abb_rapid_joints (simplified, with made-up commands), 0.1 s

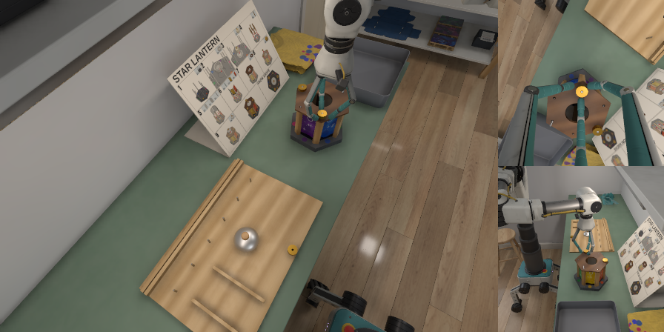R joints 75 83 -77 102 -93 88 -163, 431 -443 153, 0 0 -100, 100 2 0, 31, tips 0 -22 200, 19 11 200, -19 11 199. Torso joints 371. Base. Camera 312 67 706, 33 -41 -85, -86 -51 -8
MoveAbsJ [75.5,83.2,-77.1,101.7,-92.8,87.6,-163.1], v10, fine, tool0;
g_MoveTo 31.3;
Set_thumb [0.0,-22.1,199.8];
Set_index [18.8,10.9,199.6];
Set_middle [-19.3,11.2,199.4];
Set_torso [371.2];
Set_base [0.0,0.0,0.0];

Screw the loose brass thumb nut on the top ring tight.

MoveAbsJ [75.4,83.1,-77.0,101.6,-92.9,87.6,-166.2], v10, fine, tool0;
g_MoveTo 31.0;
Set_index [18.4,10.4,199.1];
Set_middle [-19.4,11.2,199.3];
